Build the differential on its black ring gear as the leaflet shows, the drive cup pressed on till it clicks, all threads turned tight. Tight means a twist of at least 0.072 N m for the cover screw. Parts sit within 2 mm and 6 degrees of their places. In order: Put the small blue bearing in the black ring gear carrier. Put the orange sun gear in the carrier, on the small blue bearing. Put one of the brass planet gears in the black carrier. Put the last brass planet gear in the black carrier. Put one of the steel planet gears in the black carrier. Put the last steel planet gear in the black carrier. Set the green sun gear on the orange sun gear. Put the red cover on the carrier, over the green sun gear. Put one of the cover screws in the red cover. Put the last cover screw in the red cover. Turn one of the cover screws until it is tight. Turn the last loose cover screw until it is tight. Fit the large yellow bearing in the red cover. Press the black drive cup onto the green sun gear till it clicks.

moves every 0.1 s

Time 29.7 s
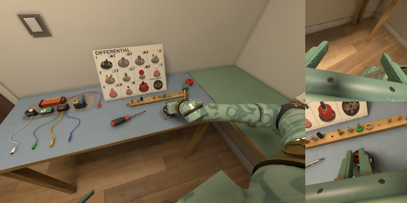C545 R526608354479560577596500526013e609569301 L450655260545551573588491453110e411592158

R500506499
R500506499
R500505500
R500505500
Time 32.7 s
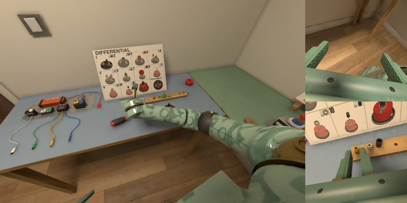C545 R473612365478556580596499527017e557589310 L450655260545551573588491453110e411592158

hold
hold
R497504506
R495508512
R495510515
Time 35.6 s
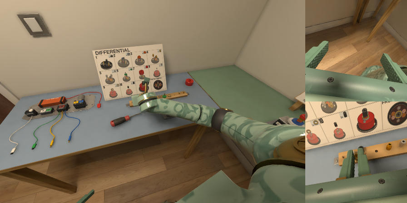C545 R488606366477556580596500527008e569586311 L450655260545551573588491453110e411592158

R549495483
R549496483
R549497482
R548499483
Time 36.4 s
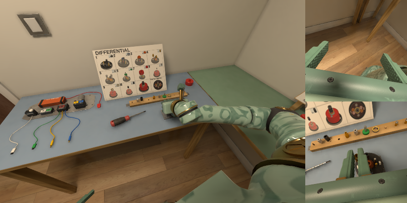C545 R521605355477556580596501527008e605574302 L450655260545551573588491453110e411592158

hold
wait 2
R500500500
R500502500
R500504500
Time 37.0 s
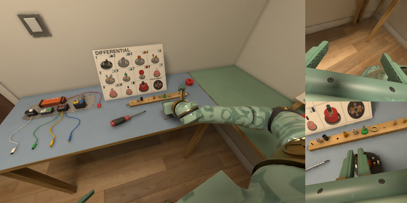C545 R522606355478556580596500527008e606574301 L450655260545551573588491453110e411592158

R500505499
R500505499
R500505500
R501505500
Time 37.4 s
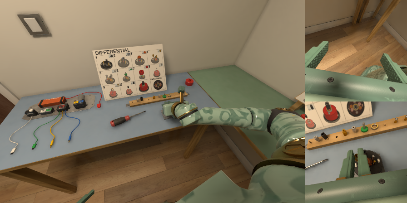C545 R522608354478556580596500527008e606574301 L450655260545551573588491453110e411592158

R501505500
R500505500
R500506500
R500506499
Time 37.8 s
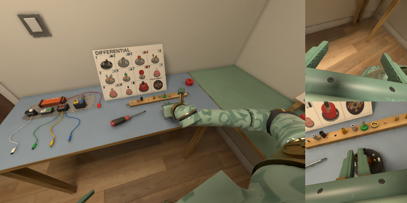C545 R522611355478556580596500527008e605575300 L450655260545551573588491453110e411592158

R500505499
R500504500501500500505
hold
R500500500500500500500
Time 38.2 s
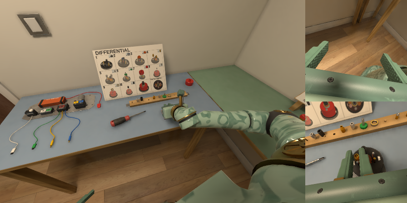C545 R522613355478555580596500527013e605576300 L450655260545551573588491453110e411592158

hold
hold
hold
R500495499
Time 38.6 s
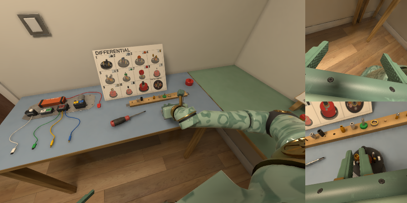C545 R522613354478556580596500527013e605576300 L450655260545551573588491453110e411592158

R499491501
R494488508499500500500
R488488516498500499503
R480493526497500499500
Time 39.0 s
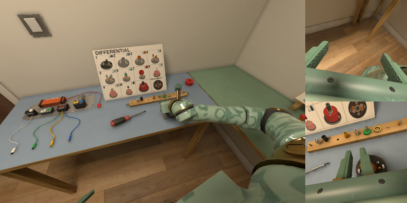C545 R519609358478557579596500527016e603576302 L450655260545551573588492453110e411592158

R475499533496500499500
R475503533495500499500
R477506529495500499500
R484508521497500499500
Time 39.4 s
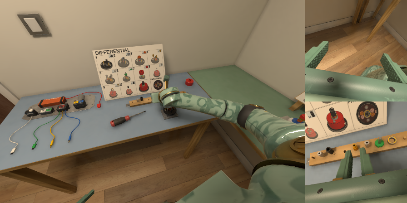C545 R509610371479563575596500526016e590579309 L450655260545551573588491453110e411592157

R490508513498500499500
R496504506
R499501501
hold
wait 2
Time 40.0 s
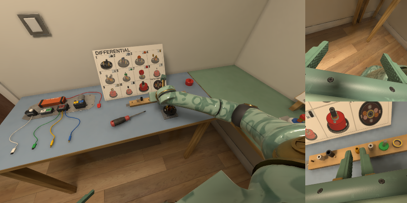C545 R506612375480564574596500526016e586580311 L450655260545551573588491453110e411592158

R499505505
R497510511
R496513513
R496512512
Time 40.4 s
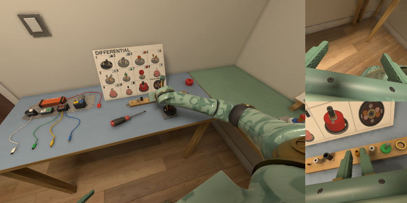C545 R506616379480564574597500526016e584580311 L450655260545551573588491453110e411592158

R498509510
R499506507
R499504503
R499502501
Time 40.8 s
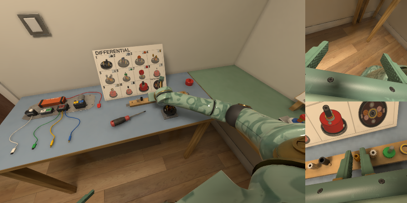C545 R505619382480564574597500526016e582581312 L450655260545551573588491453110e411592158

hold
hold
R500500500500500500491
hold
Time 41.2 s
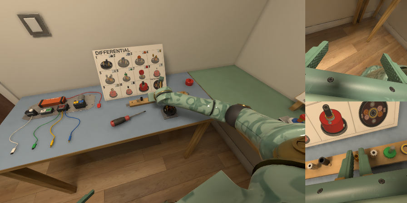C545 R505619382480564574596500526008e582581312 L450655260545551573588491453110e411592158

hold
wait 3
R500496499
R500491499
R500485500
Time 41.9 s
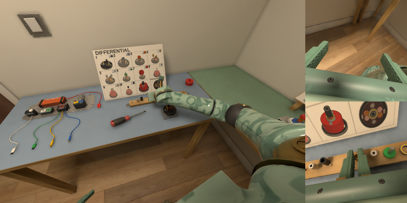C545 R505618382480564574597500526008e582581312 L450655260545551573588491453110e411592158

R501481499
R508477492
R515475484
R524479475
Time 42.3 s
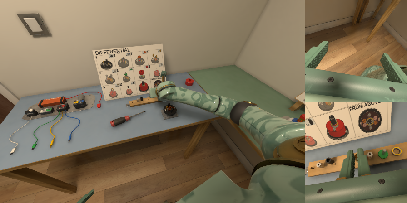C545 R507610380480564574596500526008e586577312 L450655260545551573588491453110e412592157

R530484469
R533490465
R533494464
R532498466
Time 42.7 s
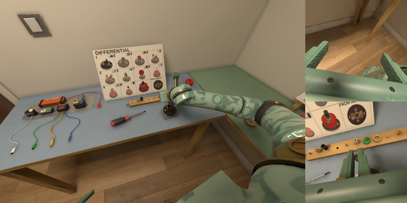C545 R521604365480564574596500526008e602571306 L450655260545551573588491453110e411592158

R530502469
R522506477
R514508486
R506506493
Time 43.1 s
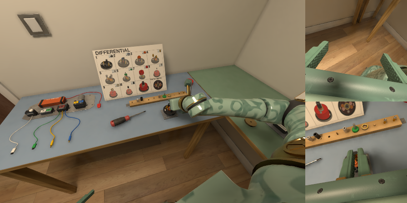C545 R530605355480564574597500526008e612564301 L450655260545551573588491453110e411592158

hold
hold
R501500500
hold
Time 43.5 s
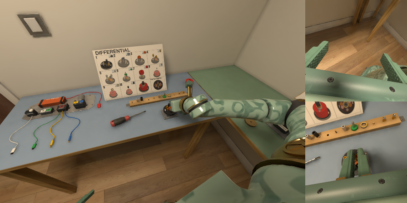C545 R531606354480564574597500526008e612564300 L450655260545551573588491453110e411592158

hold
R501501499
R501503499
R501505500
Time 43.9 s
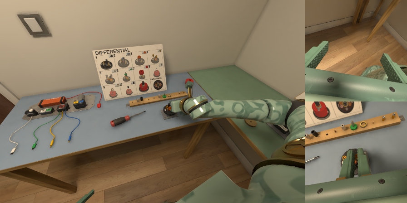C545 R531607354480564574597500526008e613564300 L450655260545551573588491453110e411592158

R500505500
R500505500
R500505499
R500506499
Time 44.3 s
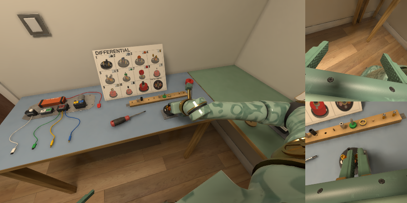C545 R531609354480564574597500526008e612565300 L450655260545551573588491453110e411592158

R500506500
R500505500
R500505500
R500505500500500500505
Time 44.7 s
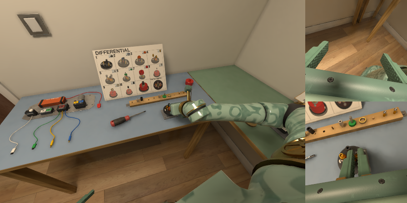C545 R531612354480564574597500526012e612566299 L450655260545551573588491453110e411592158

R500504499
hold
hold
R500499500
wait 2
R500495500
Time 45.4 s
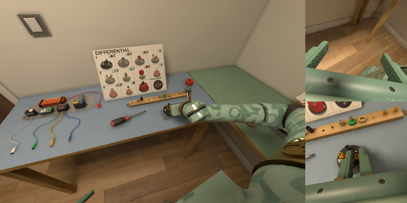C545 R531613354480564574597500526013e612567299 L450655260545551573588491453110e411592158

R498491500
R487489503
R474490507501502500507
R462493510501505500500
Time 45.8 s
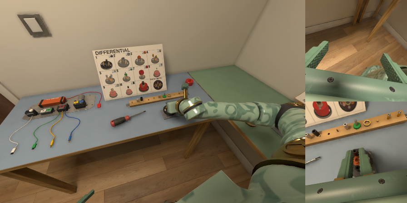C545 R527609355480564574597500526013e607571302 L450655260545551573588492453110e411592158

R455497511502507501500e447537518
R452500512503508501500e440535515
R451502512503508500500
R451503511503509500500
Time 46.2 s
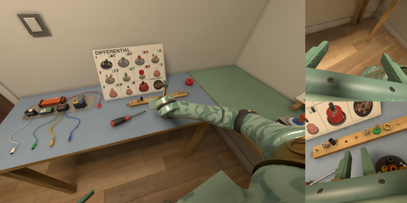C545 R508608360488562578599500516020e583585308 L450654260545551573588491453110e411592157

R451505511503509501500
R453506511502508501500
R458507510502507500500
R468507507502505500500
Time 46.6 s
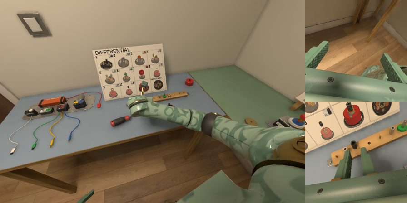C545 R486611366498559581600499502020e557590309 L450654260545551573588491453110e412592157

R479507504502503501500
R491505502501502501500
hold
hold
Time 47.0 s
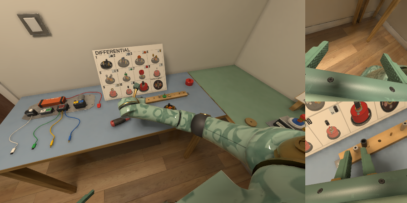C545 R480613367501557582600500499020e550590309 L450654260545551573588491453110e411592157

hold
hold
R499503506
R498507513
R498510516
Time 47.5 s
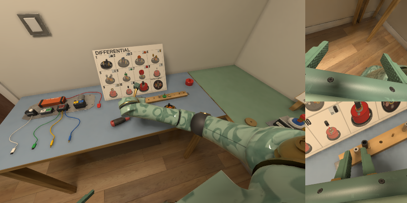C545 R480614369501557582600500499020e550589310 L450654260545551573588491453110e411592158

R500511514
R501508510
R501505507
R500503504
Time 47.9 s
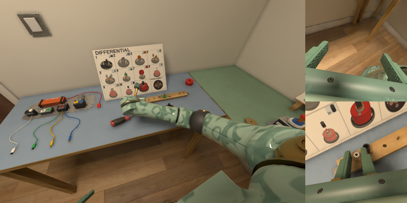C545 R480618374501557582600500499020e549588311 L450654260545551573588491453110e411592157

R500502502
hold
hold
R500499500500500500489
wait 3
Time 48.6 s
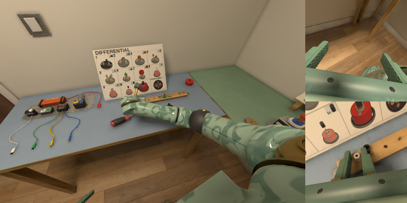C545 R480618375501557582600500499020e549588311 L450654260545551573588491453110e411592157

hold
hold
hold
hold
R500496500
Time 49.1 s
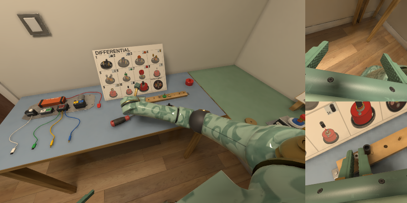C545 R480618375501557582600500499011e549588311 L450654260545551573588491453110e411592157

R500491500
R501486500
R502482499
R510478494500499500500
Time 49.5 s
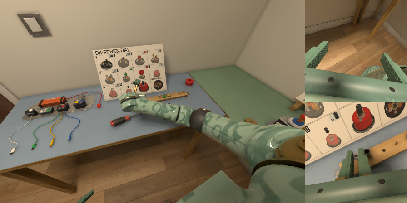C545 R480612375501557582600500499011e549587312 L450654260545551573588491453110e411592157

R521476489500497500500
R532481483500495500500
R539486480500494500500e549500498
R543490478500493500500
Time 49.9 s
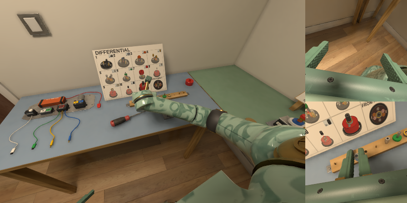C545 R494605367494557582600500507011e564588311 L450654260545551573588491453110e411592157

R544493477500492500500
R544496476500491500500
R543498476500491500500
R541501477500492499500
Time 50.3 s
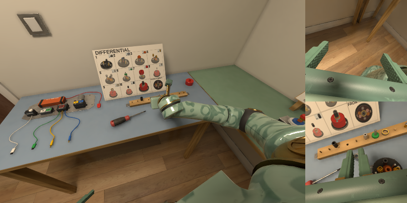C545 R510603359485557581598501518011e590582307 L450654260545551573588491453110e411592157

R537504480500493499500
R528507485500494500500
R518508490500496500500
R508505495
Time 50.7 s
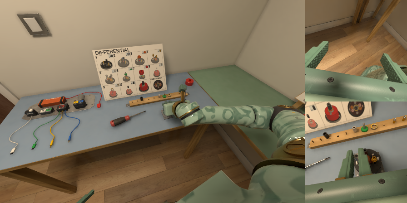C545 R523606352478557579596500527011e606572302 L450654260545551573588491453110e411592157

hold
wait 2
R501501500
R501502500
R500504500
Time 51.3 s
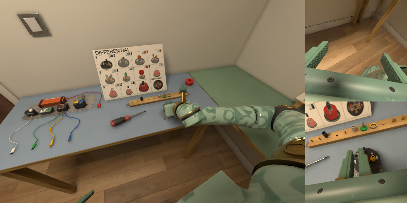C545 R523606352478557579596500527011e607572301 L450654260545551573588491453110e411592157

R500505500
R500506499
R500506499
R500506500
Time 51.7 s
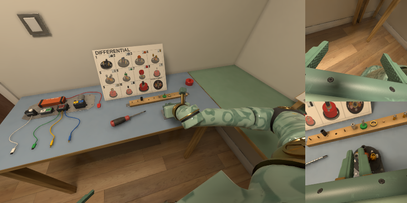C545 R523608351478557579596500527011e607573301 L450654260545551573588491453110e411592157

R500505500
R500505500
R500505499500500500506
R500504499
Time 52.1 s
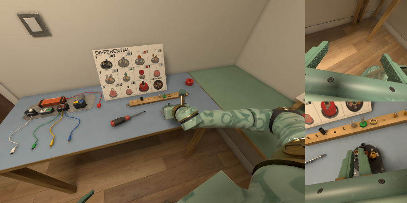C545 R523611351478557579596500527017e606574300 L450654260545551573588491453110e411592157

hold
hold
R501499500
R501495500
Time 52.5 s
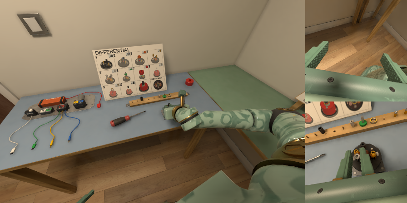C545 R523612351478557579596500527017e606574300 L450654260545551573588491453110e411592157

R500491502
R496489511499500500500
R493489521498500500503
R490494533497500499500
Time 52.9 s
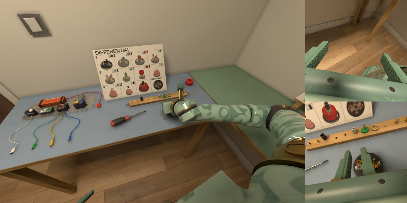C545 R521607358478559578596500527020e605573303 L450654260545551573588491453110e411592157

R488500540496500499500
R487505541495500499500
R488508537495500499500
R492509527496500499500
